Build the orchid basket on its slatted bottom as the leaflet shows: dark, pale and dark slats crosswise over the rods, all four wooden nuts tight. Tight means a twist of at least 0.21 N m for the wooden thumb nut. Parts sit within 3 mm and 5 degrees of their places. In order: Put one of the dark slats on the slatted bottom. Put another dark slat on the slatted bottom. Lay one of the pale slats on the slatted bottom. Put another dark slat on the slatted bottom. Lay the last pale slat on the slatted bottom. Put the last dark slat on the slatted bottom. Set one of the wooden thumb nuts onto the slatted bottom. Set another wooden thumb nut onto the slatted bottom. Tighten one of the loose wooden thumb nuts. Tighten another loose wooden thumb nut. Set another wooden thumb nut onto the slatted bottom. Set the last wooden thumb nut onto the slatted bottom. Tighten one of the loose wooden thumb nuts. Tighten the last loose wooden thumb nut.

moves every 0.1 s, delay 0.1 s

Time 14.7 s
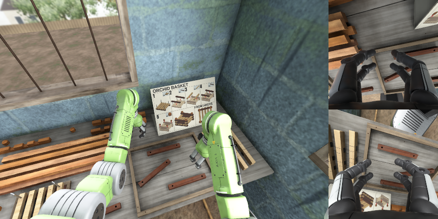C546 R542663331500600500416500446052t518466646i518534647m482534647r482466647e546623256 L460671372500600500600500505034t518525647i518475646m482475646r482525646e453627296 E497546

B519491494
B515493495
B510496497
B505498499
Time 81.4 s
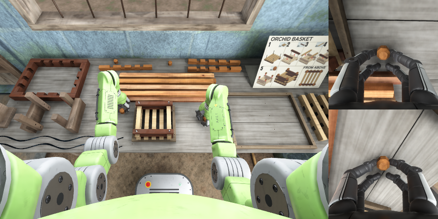C562 R553696339500600500549500413022t519481646i518519646m482509643r482491642e548628262 L438696358500600500400500502022t519519647i518481647m482491643r482510643e445633281 E500562

Rt500528487i500464480m500479488r500521489 Lt499474488i500535482m500519490r500481490
Lt499473487i500537481m500521489r500479489
Ri500463480 Lt500472486i500538479m500522487r500478488
R500500499
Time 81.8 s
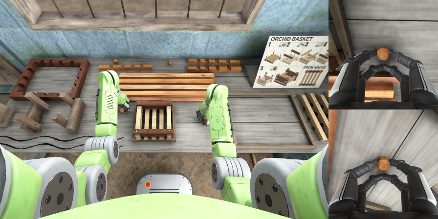C562 R553696339500600500549500413021t519482646i518519646m482505641r482495641e548628262 L438696358500600500400500502021t518518646i518481646m482495641r482505641e445633281 E500562

Lt500473487i500537480m500521487r500480488
Rt500526487i500464481m500480488 Lt500474488i500536481m500520488r500480489
Rt500525488i500465482m500480489r500519489
Lt500475488i500536482m500519489r500481489
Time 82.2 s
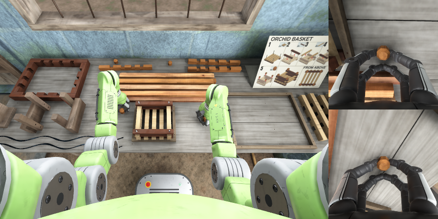C562 R553696339500600500549500413021t519482646i518519646m482505641r482495641e548628262 L438696358500600500400500502021t518518646i518481646m482495641r482505641e445633281 E500562

hold
Lt500475489i500535483m500518490r500482490
Ri500466482m500481489r500518490
hold
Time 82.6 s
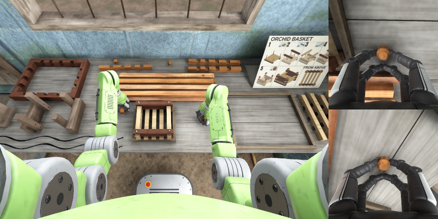C562 R553696339500600500549500413021t519482646i518519646m482505641r482495641e548628262 L438696358500600500400500502021t518518646i518481647m482495642r482505642e445633281 E500562

R500497499 L500497498t500477490i500534483m500517491r500483491
R496485500500496501500t500524489i500466483m500482490r500517490 L501486496500496500500r500484491
R490471501500489501500 L503473491500490500500t500478490i500533484m500516491r500485492
R478461503500475500500 L508464479500476500500
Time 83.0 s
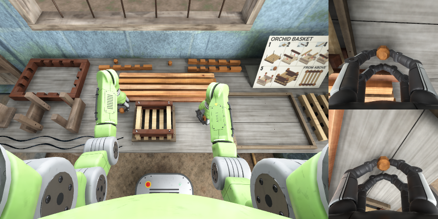C562 R552692339500600500553500415021t519482646i518519646m482505641r482495641e548627262 L438692357500600500400500497021t518518646i518481647m482495642r482505642e445633280 E500562

R465456506500461500500 L513460467500462500500i499532485m500515492
R458459508500453500500 L515462462499455500500
R455465508500450500500i500467483 L515466460499452500500
R454475509499450500500e494490510 L516473460499451499500e504495470
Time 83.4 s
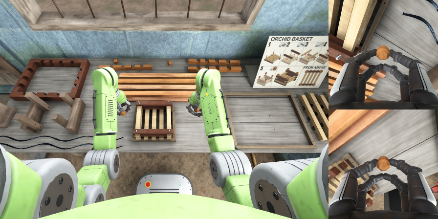C562 R537674343500600501592500460021t519482646i518519646m482505641r482495641e546620265 L443676343500600501417500444021t518518646i518481647m482495642r482505642e447634270 E500562

R455485509499450500500 L516481461499451499500t500479491i499532485r500486493
R457493510499452501500 L516489461498451500500
R460498508500456501500 L516495460499452499500
R470499505501466501500 L515498462499454499500
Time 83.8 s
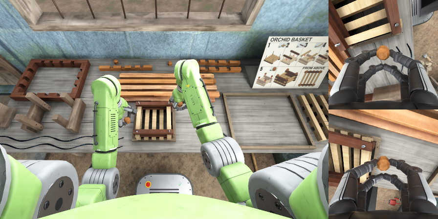C562 R517670347501600499595500533021t519482646i518519646m482505641r482495641e540616273 L450669326500600501477501403021t518518646i518481647m482495642r482506642e449634256 E500562

R481499503501477501500 L514501464499458500500
R491499500500489501500 L511502472499468500500
L507503482499480499500i499531486
R501500500 L504502491499490499500
